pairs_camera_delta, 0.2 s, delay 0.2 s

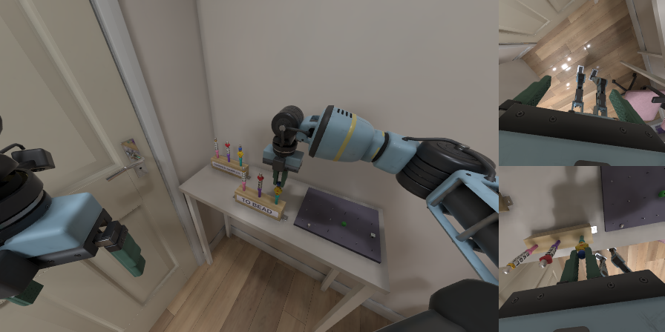R 100 53 554, 0 80 60, 88 28 -37, 14. L -211 144 213, 0 80 60, 97 -15 21, 110. Base. Camera 1340, 0 -80 -60

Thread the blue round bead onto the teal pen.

R: position x=+0 y=+3 z=+2 grip=-4
